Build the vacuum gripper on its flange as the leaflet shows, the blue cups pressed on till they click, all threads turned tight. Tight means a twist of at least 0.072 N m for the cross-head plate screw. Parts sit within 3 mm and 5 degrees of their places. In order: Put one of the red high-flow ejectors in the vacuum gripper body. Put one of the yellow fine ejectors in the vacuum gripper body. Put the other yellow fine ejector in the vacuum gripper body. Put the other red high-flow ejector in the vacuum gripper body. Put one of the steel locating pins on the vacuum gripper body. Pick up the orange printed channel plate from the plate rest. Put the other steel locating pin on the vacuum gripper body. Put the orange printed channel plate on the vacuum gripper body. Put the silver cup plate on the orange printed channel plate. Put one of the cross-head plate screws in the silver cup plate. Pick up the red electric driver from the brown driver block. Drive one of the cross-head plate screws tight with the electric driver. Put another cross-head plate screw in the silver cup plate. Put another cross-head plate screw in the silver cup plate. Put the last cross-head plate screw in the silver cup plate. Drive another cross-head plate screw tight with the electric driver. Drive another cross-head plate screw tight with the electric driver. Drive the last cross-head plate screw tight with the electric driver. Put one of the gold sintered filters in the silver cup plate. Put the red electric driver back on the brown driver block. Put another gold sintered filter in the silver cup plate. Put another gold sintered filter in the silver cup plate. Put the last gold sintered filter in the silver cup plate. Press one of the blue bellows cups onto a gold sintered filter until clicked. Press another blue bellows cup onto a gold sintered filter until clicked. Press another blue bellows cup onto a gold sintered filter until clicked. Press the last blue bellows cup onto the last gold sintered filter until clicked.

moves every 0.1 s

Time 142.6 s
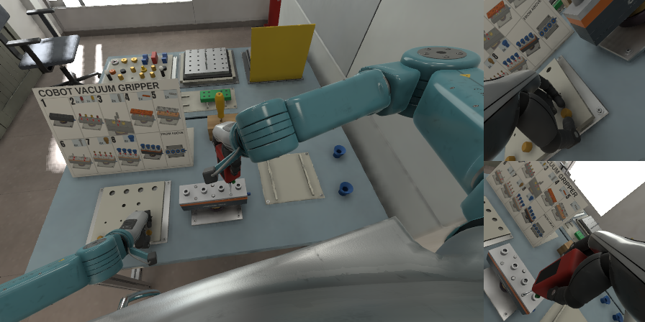C556 R493603320498600498454501589036t515519624i523569625m506571625e574553325 L431665297500600500513500401011t518472606i518434608m506457574e385584229 E483556

R498488500500492500500t504543484i498480494m500479492
R498487499500496501500
R499487499
hold
R501501501
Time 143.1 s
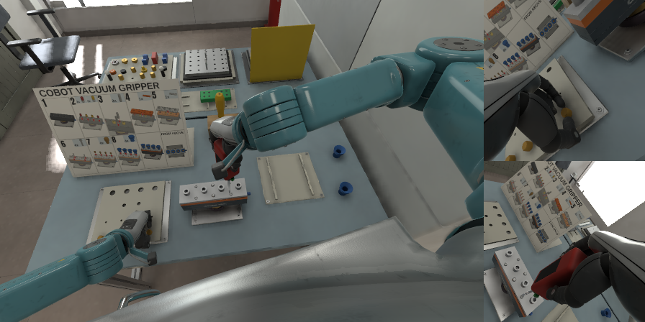C556 R493599320498600498447500585036t515519624i524569625m508570626e576551325 L431665297500600500513500401011t518472606i518434608m506457574e385584229 E483556

R500501501500501499500t505543483m498480491
hold
R500499499
hold
hold
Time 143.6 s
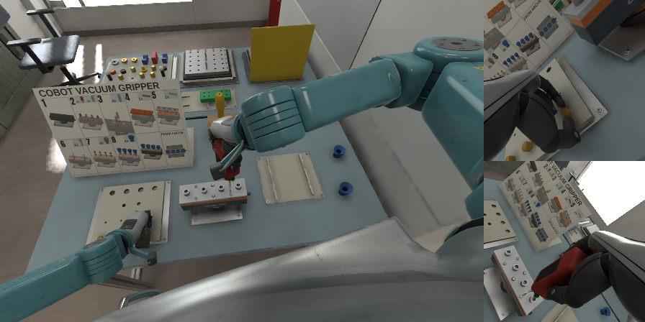C556 R493599320498600498447501585036t515519624i524569625m507570626e576551325 L431665297500600500513500401011t518472606i518434608m506457574e385584229 E483556

R501492510500501500500 L500501500t500495501i501505500
R503486522500503500500t506543483
R505489536500505500500 L500501500t500496500i500505500
R506497546500507500500 Li500505500
R506500552500508500500e508493499 Lt500502500i500503500
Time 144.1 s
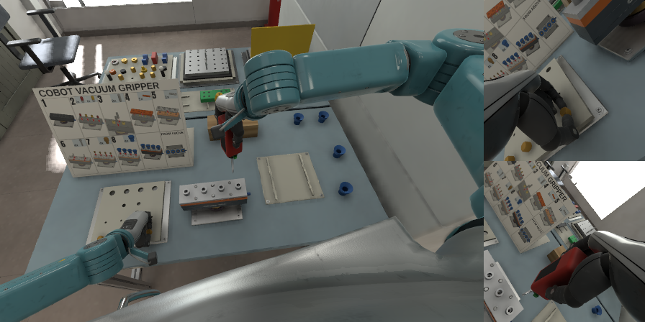C556 R495596337499600498455501589036t517519624i524569625m507570625e579548325 L431665297500600500513500401004t518467607i518440609m506457574e385584229 E483556

R506500552500507500500 Lt500501499i500502498m500500499
R506499552500507501500 Lt500499498m500500497
R507499551500508501500 L500498500t500497499i500503499m500500497
R507500551501508500500 L501486500t500497499m500500497
R506500551501508500500 L502471501m500500497e491487503
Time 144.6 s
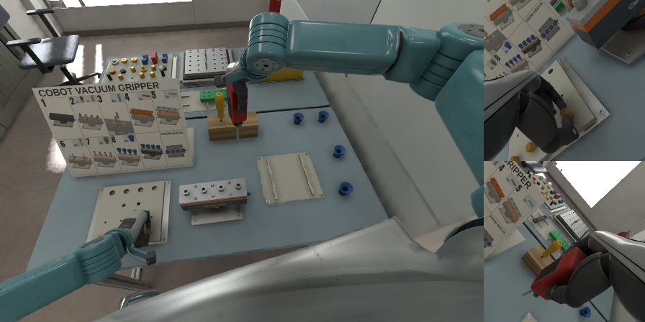C556 R498596365498600498468501595035t517519624i524569625m507570625e579546325 L431661297500600500513500401004t518467606i518441608m506457570e384583229 E483556

R505500551501508500500 L509461504t500497499m500500497e492486508
R506500552501507500500 L516457507m500500497
R506500552501507500500 L526459510m500499498
R506501551501508500500e476497505 L533463513
R505506547501507501500e473499505 L538470516
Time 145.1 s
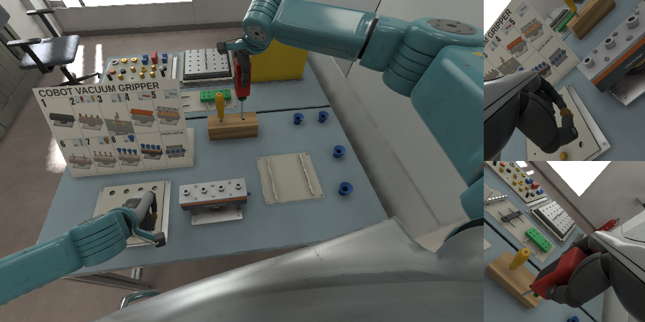C556 R501597392498600498481501598035t517519624i524569625m507570625e569546327 L444640303500600500513500401004t518467606i518441608m506456567e384581236 E483556

R504513542501506501500 L541477517
R503521526501504500500 L545486519e533513537
R501523510 L547494519e538513537
R500515502 L548498519e541513533
L548500519t500498499i501504498e543511530
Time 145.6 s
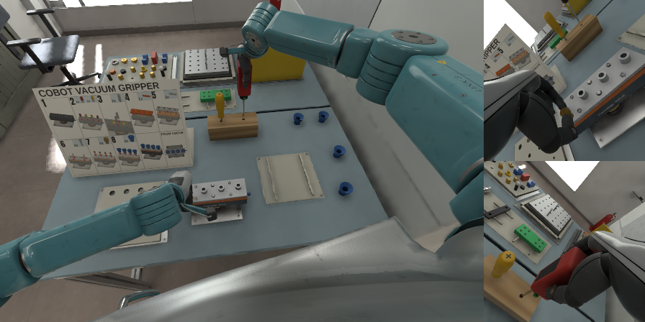C556 R503606402498600499486501599035t517519624i524569625m507570625e560550327 L468636313500600500513500401004t518467606i518441608m506456567e402588255 E483556

R499499499 L547500519500500500500
L547500519
L547499519
R500499500 L545500518e543499519
L536502515
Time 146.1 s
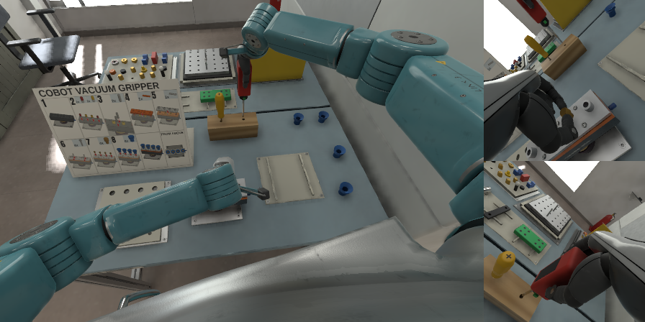C556 R502607402498600499486501599035t517519624i524569625m507570625e560550327 L492636323499600500513500401004t518467606i518441608m506456567e426590268 E483556

L525503511
L513502505
L504501501
hold
hold
L499502500
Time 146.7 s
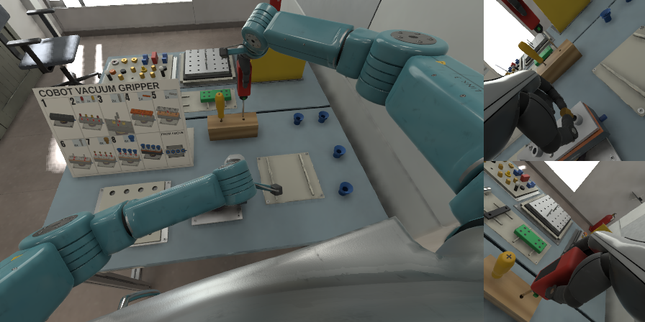C556 R502607402498600499486501599035t517519624i524569625m507570625e560550327 L497637325500600500513500401004t518467606i518441608m506456567e434590270 E483556

L498505500
L498505500
Rt505543483i497479493 L500504500
L500504500
L500504500
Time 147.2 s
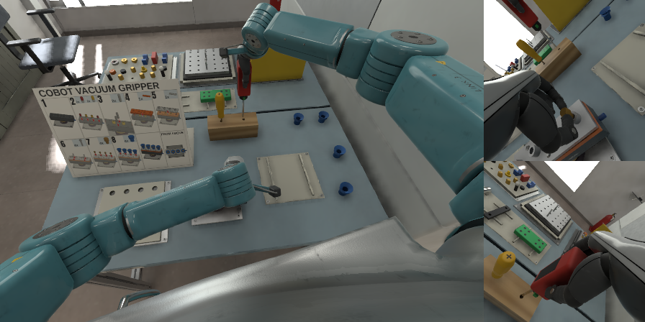C556 R502607402498600499486501599035t518519624i524570625m507570625e560550327 L497639325500600500513500401004t518467606i518441608m506456567e433591269 E483556

L500506499
L500507498
L500505499
hold
hold
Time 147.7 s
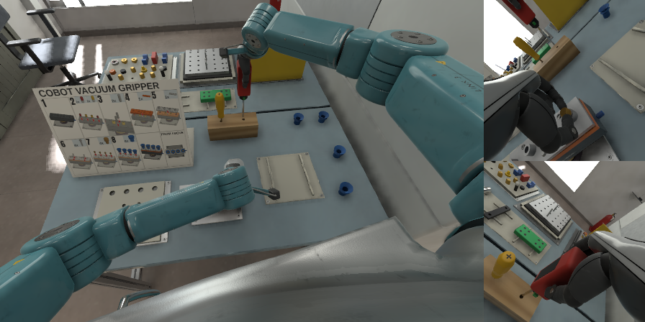C556 R502607402498600499486501599035t518519624i524570625m507570625e560550327 L497642325500600500513500401004t518467606i518441608m506456567e434591268 E483556

hold
R500502500500500499500 Lt500499500i500502499
R500505500501500499500 L500501499t500500499i500501500
R500508499 Lt500501500i500499500
R500509499 Lt500502500i500498500
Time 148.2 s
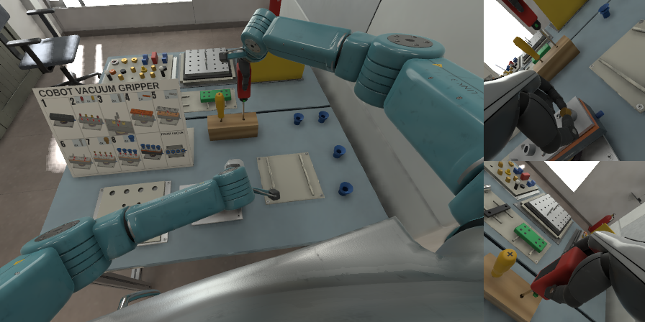C556 R502609402498600500486500599035t518519624i524570625m507570625e560551327 L497642325500600500513500401005t518468606i518440608m506456567e434592268 E483556

R500512500 L500500500t500503501i500497500
R500515500 L500499500t500503501i500497500
R500519500 L500497500t500503500i500495500m500500503
R500521499 L499493500t500501499i499496499m500501505
R500520500 L496483499m500501505
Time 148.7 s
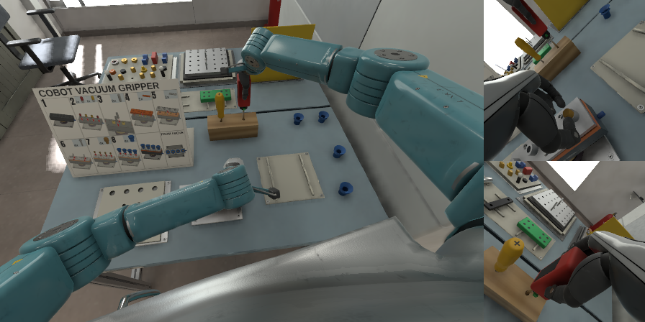C556 R502619402499600500486500599035t518519624i524570625m507570625e557556326 L497640325500600500513500401011t518472607i518434608m506457571e433591268 E483556

R500518500 L490475496m500500504e487492505
R499514500 L475480490e473494499
R499510499 L461490485i500501500m500500502e461498489
R500505500 L453497483m500500501e455499482
L452499482e455497479
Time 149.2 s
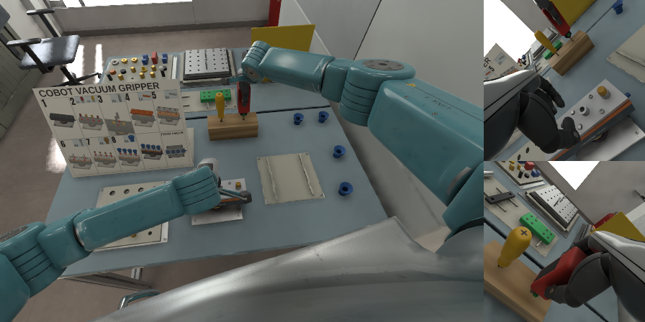C556 R503626402499600500486500599035t518519624i524570625m507570625e555559325 L479633318500600500513500401011t518471606i517434607m506457574e417589265 E483556

R500499500t503543483 L453500482e456495476
L453500482e457492473
L453501482e458489471
L452503482e460487469
L453507482e463486466
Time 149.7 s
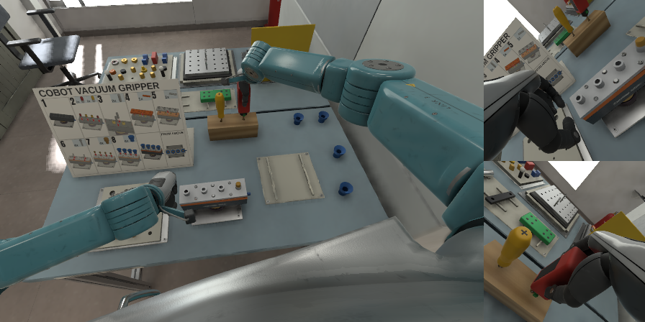C556 R502625402498600500486500599035t518519624i524570625m507570625e555559325 L454633309500600500513500401011t518471606i517435607m506457574e394584250 E483556

L455513483e467485465
L457520484
L459525485
L461529485
L462531486
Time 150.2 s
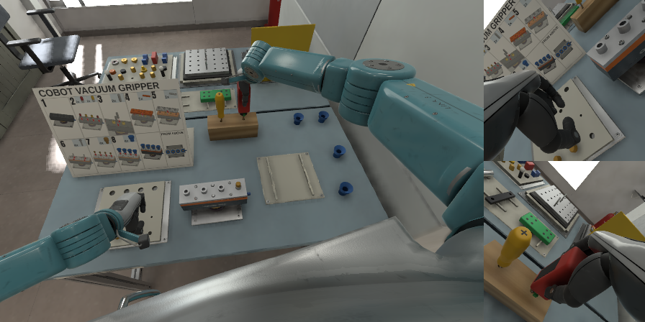C556 R502625402498600500486500599035t518519624i524570625m507570625e555559325 L432646300500600500513500401011t518471606i517435607m506457574e381578232 E483556

Rt502543483 L465533487
L469534488
L478533491e500501491
L489529495e504506498
L496522499e505508501
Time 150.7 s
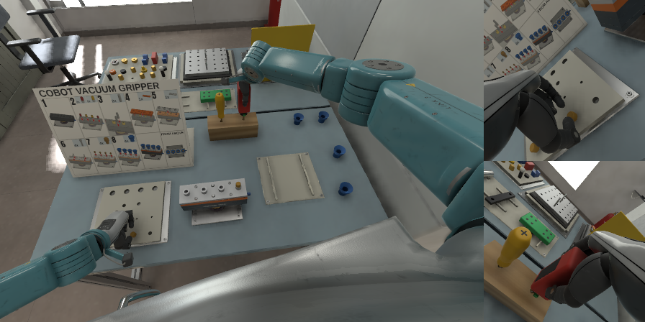C556 R502625402498600500486500599035t517519624i524570625m507570625e555559325 L420663296500600500513500401011t518471606i517435607m506457574e379577224 E483556

L500515500
L500506500
hold
L500500500
hold
R500500500t502533490i498484495m499485494 Lt500498500i500502500
Rt500512498i499495499m500495499 Lt500495500i501505500
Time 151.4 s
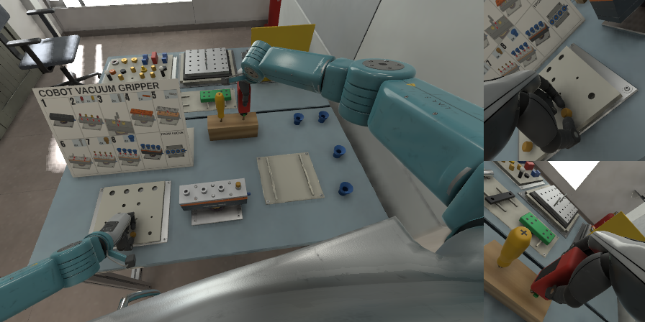C556 R502625402498600500486500599036t517519624i524570625m507570625e555559325 L420665296500600500513500401010t518471606i518435607m506457574e381579225 E483556

R500501499t500499500i500501500m500501500 L500501500
Rt500499500i500501500m500501500 Li500505500
Rt500499500i500502500m500502500 Li500505500
R500500500t500499500i500502500m500502500 Lt500503500i500501500
Rt500496499i500505500m500505499 Lt500500499i500501499m500500498
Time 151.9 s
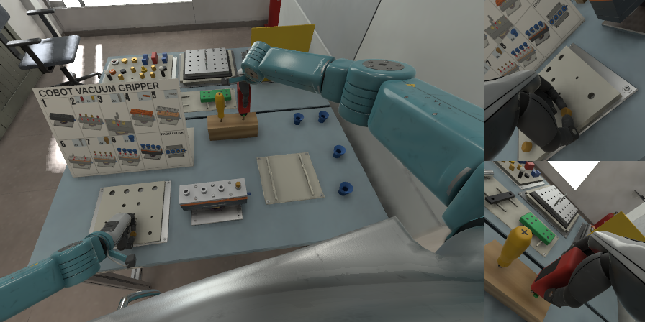C556 R502626402498600500486500599042t517516625i523573625m507573626e555559325 L420665296500600500513500401005t518468607i518441608m506457574e381579225 E483556

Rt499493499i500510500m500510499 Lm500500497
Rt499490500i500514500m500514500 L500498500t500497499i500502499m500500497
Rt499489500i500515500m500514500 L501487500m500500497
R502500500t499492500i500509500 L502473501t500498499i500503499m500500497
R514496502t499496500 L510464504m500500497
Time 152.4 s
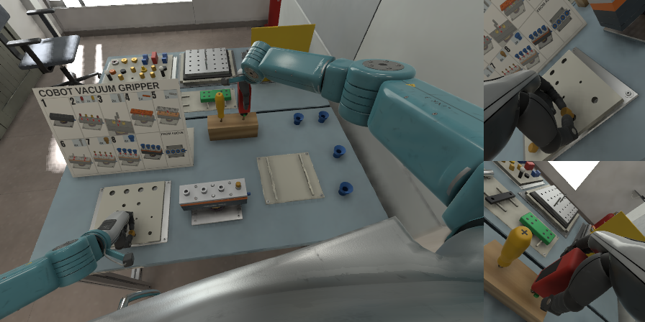C556 R503625402498600500486500599072t516503624i524591626m507590625e555559325 L420660296500600500513500401004t517467606i518441607m506456569e379577224 E483556

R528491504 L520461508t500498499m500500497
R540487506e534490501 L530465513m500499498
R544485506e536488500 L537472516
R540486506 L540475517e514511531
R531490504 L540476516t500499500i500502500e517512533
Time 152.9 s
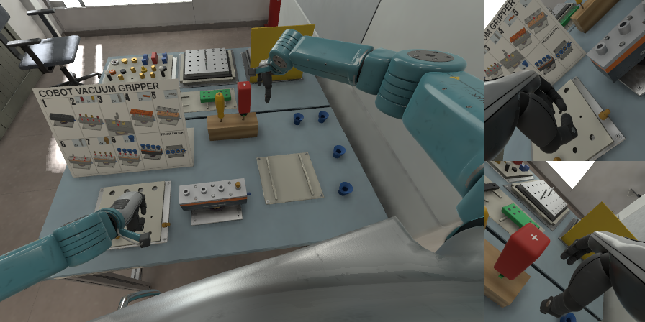C556 R521619405499600500486500599074t515502624i524591626m507591625e571555325 L436643303500600500513500401001t518465605i519443607m506456566e382579234 E483556

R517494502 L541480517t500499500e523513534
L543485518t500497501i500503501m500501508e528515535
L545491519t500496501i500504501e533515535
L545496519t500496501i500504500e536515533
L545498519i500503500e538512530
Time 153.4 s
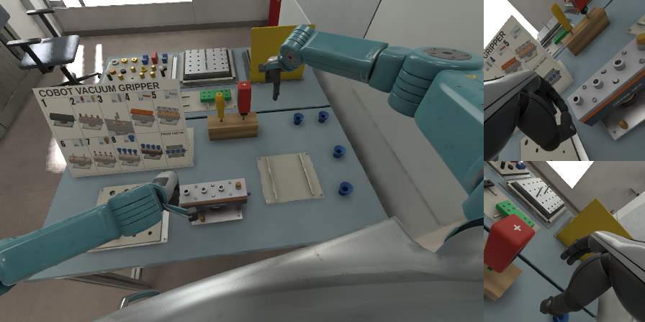C556 R526618405498600500486500599074t515502624i524591626m507591625e575554325 L459636312500600500513500401000t518462606i519447608m507457574e398586253 E483556

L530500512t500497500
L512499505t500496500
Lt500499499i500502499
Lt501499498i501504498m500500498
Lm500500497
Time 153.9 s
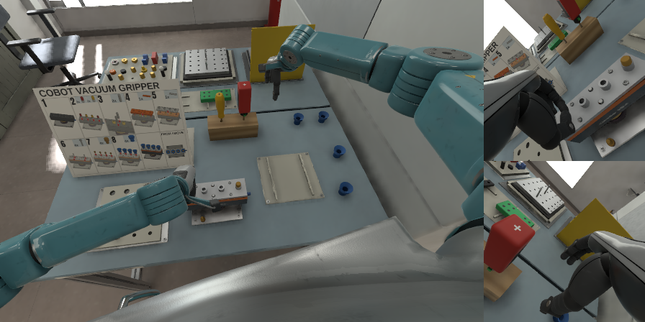C556 R526618405498600500486500599074t515502624i524591626m507591625e575554325 L467635316500600500513500401000t518460606i519448608m507457573e405588258 E483556

Lt500498499
L498499494502496497500t500499500i500500499
L495497483505491493500t500506501i499492500m500500501
L492498477507487490500t500511501i498485500m500500502
L493500477507486488500t499513501i498485500
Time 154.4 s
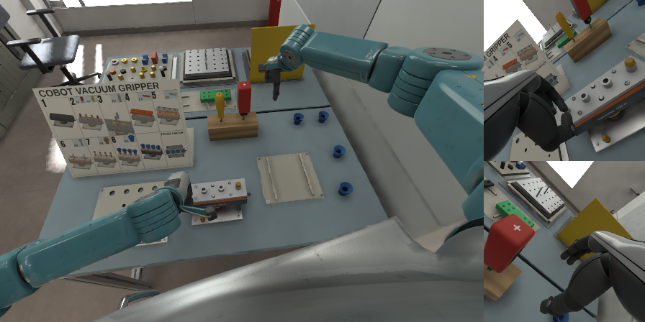C556 R526618405498600500486500599074t515502624i524591626m507591625e575554325 L466634310508599507524504403002t518466607i519441608m507457572e401591250 E483556

L494503480507486488500m500500502
L495506483507486489500t499504499
L497509485508486489500t500501499
L498512488508486488500e500508474
L498516491507486488500
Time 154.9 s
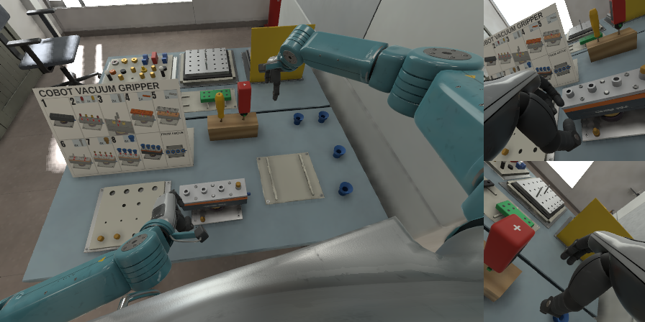C556 R526618405498600500486500599074t515502624i524591626m507591625e574554325 L464638302526593525550509414015t517474606i517432608m507457574e399596234 E483556

L499519494507486489500
L501521496508486489500
L502522497508486489500
L502523497507486488500
L502523498507486488500e514510487
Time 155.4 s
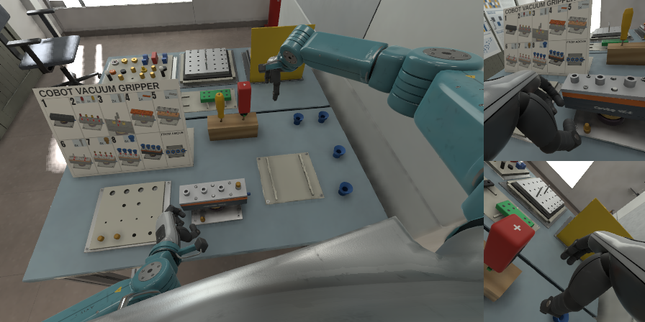C556 R526618405498600500486500599074t515502624i524591626m507591625e574554325 L465649301536582545572506431015t517474606i517432608m507457574e405602223 E483556

L504527502508487489500e519511492
L508533507507487490500e526513496
L510532512505490492500
L511526515
L508517513501499499500
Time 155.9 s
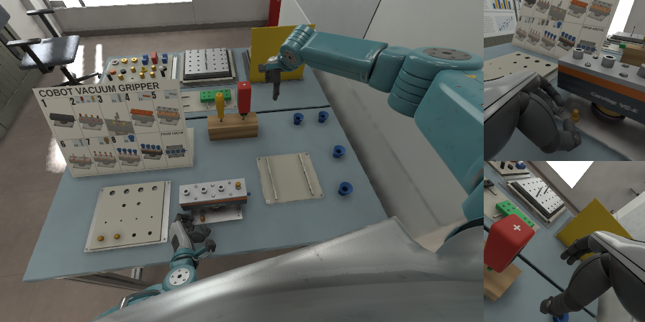C556 R526618405498600500486500599074t515502624i524591626m507591625e574554325 L469664306538571559584500446015t517474606i517432608m507457574e417608223 E483556

hold
hold
hold
L500500501
L501502503
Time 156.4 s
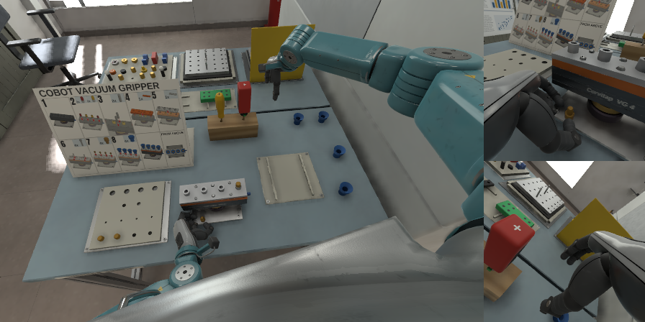C556 R526618405498600500486500599074t515502624i524591626m507591625e574554325 L470665307538571560584501446015t517474606i517432608m507457574e419608224 E483556

L502504504
L502505504499499500500
L502504503
L502502502500500500500
L501502502
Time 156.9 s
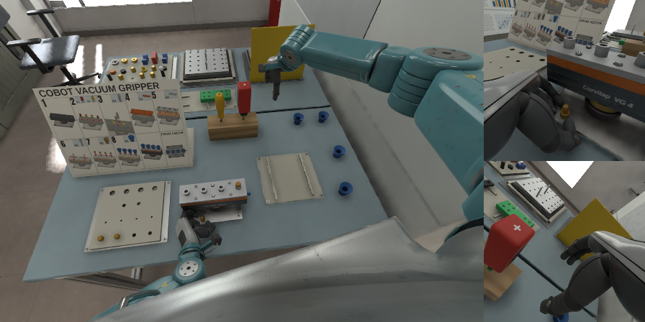C556 R526618405498600500486500599074t515502624i524591626m507591625e574554325 L471667309538571560585500447015t517474606i517432607m507457574e421609225 E483556

hold
hold
hold
Lt500495501i500504501
hold
Lt500496500i500504500
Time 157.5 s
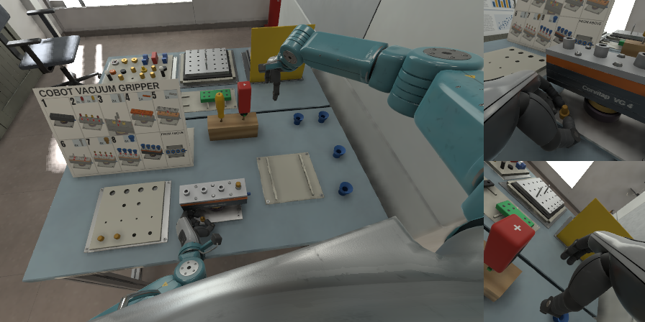C556 R526618405498600500486500599074t515502624i524591626m507591625e574554325 L471667309538571560585500447009t518470607i518435608m507457574e421609225 E483556

Lt500498500i501505500
hold
Lt500498500i501504500
Lt499498500i500505500
Lt499497500
Lt500500499i500501499
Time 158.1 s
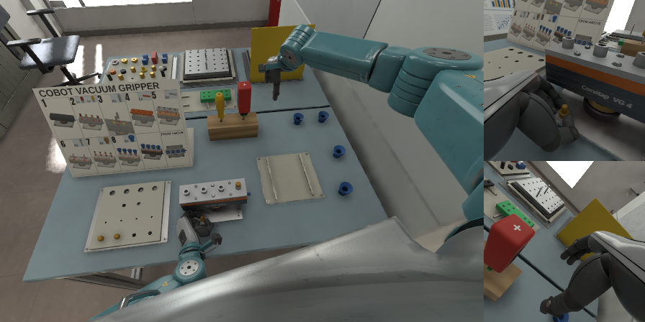C556 R526618405498600500486500599074t515502624i524591626m507591625e574554325 L471667310538571560584500446004t518468607i518441608m507457574e421609226 E483556

Lt500498498i501502498m500500497
hold
Lt499496499i500503499m500500497
L500499499t500498500m500500497
L500495499m500500497
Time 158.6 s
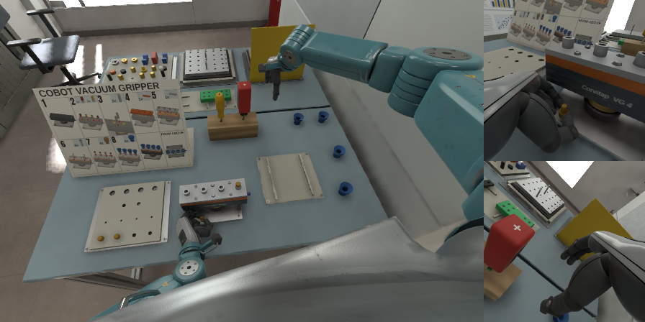C556 R526618405498600500486500599074t515502624i524591626m507591625e574554325 L471667309538571560584500446003t518467606i518441607m507457570e421609225 E483556

L498493498497502502500t500499499i500502499m500500497
L495494496493506507500m500499498
L494496495490510510500e484494508
L493497494489511511500e484493510
L493497494489510511500e486493509
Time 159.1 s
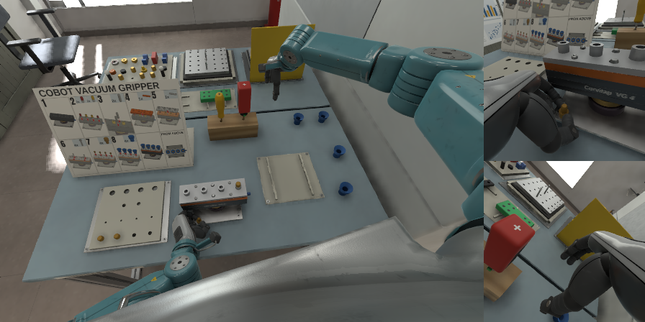C556 R526618405498600500486500599074t515502624i524591626m507591625e575554325 L468665306534582545577503436004t518467606i518441607m507456567e415606227 E483556

L493497493489510511500e488493509
L494497493489510511500
L494497493489510511500
L494497494489510512500
L494498495489510513500
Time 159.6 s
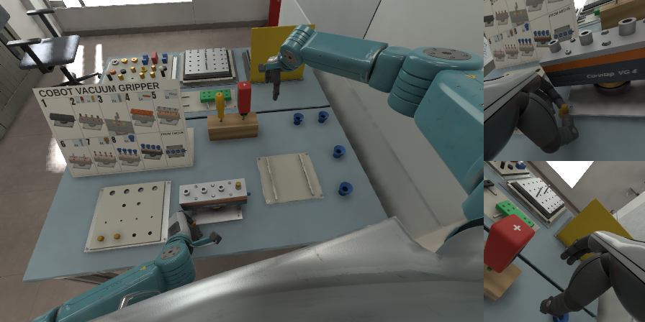C556 R526618405498600500486500599074t515502624i524591626m507591625e574554325 L464664302522595522563503423004t518467606i518441607m507456567e410603232 E483556

L495499496490510513500
L496500496491510513500
L496500497492509514500e502497515
L495500498493509515500e504497516
L495500498493509515500e506498514
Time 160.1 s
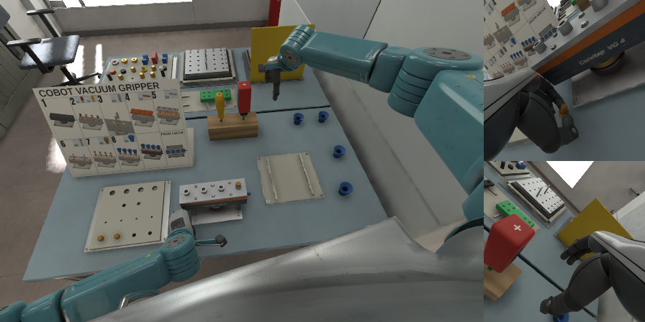C556 R526618405498600500486500599074t515502624i524591626m507591625e574554325 L461664299498600504548505412004t518467606i518441607m507456567e411601239 E483556

L496501498494508515500e508499513
L497501498494508516500
L496501498494509516500
L496501499495509516500
L496502499495508516500
